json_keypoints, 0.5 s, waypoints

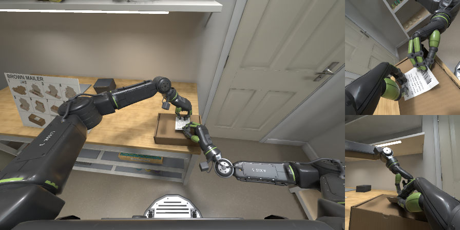R 423 -64 959, 58 68 -45, 71 -15 69, 0, tips 15 43 124, 23 53 125, 7 55 124, -10 43 56, -22 42 51. L 507 -55 951, 0 3 -100, -3 100 3, 11, tips 15 -34 125, 23 -59 125, 6 -60 125, -10 -40 66, -22 -39 59. Base. Head 0 48. Camera 103 -1 1423, 67 0 -74, 0 -100 0
{"right": {"points": [353.5, -145.8, 1013.3, 415.5, -62.5, 952.5, 429.7, -65.4, 966.3], "thumb": [15.4, 42.8, 124.1], "index": [22.7, 52.7, 125.1], "middle": [6.7, 54.8, 124.5], "ring": [-10.3, 42.8, 55.6], "little": [-21.9, 41.7, 51.1]}, "left": {"points": [506.8, -58.6, 1070.9, 506.3, -40.2, 951.3, 507.2, -70.7, 950.6], "thumb": [15.0, -34.1, 124.7], "index": [23.3, -59.5, 125.3], "middle": [6.3, -59.7, 125.3], "ring": [-10.0, -40.1, 65.9], "little": [-21.6, -38.8, 59.2]}, "base": [0.0, 0.0, 0.000], "head": [-0.002, 0.837]}

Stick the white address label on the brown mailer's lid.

{"right": {"points": [353.3, -146.2, 1013.3, 415.3, -62.8, 952.5, 429.5, -65.7, 966.3], "thumb": [17.5, 53.9, 120.0], "index": [21.2, 45.1, 122.1], "middle": [6.1, 49.2, 121.8], "ring": [-10.7, 42.3, 56.1], "little": [-21.5, 41.7, 51.1]}, "left": {"points": [506.9, -57.8, 1070.5, 506.5, -39.7, 950.8, 507.3, -70.3, 950.1], "thumb": [15.0, -34.2, 124.6], "middle": [6.3, -60.0, 125.4], "ring": [-10.1, -40.1, 66.0], "little": [-21.1, -38.8, 60.0]}, "base": [0.0, 0.1, 0.000]}
